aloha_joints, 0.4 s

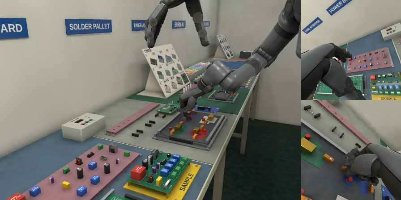R joints 0 52 -44 122 -2 -83 86, 445 -259 32, -3 -5 -100, 86 -51 0, 0, tips 42 81 86, 23 44 118, 6 36 73, -12 33 68. L joints 55 64 -37 132 57 -96 68, 532 140 364, 0 0 -100, -100 0 0, 96, tips 17 13 122, 29 -106 123, 6 -107 125, -18 -107 121. Torso joints 708. Base. Camera 582 706 401, 2 -96 -30, -100 -2 -1
[0.952, 1.111, -0.649, 2.297, 0.991, -1.668, 1.187, 1.00, 0.017, 0.013, 0.122, 0.029, -0.106, 0.123, 0.006, -0.107, 0.125, -0.018, -0.107, 0.121, 0.003, 0.902, -0.761, 2.133, -0.040, -1.442, 1.503, 0.00, 0.042, 0.081, 0.086, 0.023, 0.044, 0.118, 0.006, 0.036, 0.073, -0.012, 0.033, 0.068, 0.708, 0.000, 0.000, 0.000]

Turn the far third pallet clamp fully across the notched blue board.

[0.953, 1.109, -0.650, 2.294, 0.992, -1.667, 1.185, 1.00, 0.017, 0.013, 0.122, 0.029, -0.106, 0.123, 0.006, -0.107, 0.125, -0.018, -0.107, 0.121, -0.004, 0.897, -0.766, 2.159, -0.053, -1.471, 1.507, 0.00, 0.042, 0.082, 0.085, 0.024, 0.059, 0.124, 0.006, 0.036, 0.073, -0.013, 0.033, 0.068, 0.708, 0.000, 0.000, 0.001]
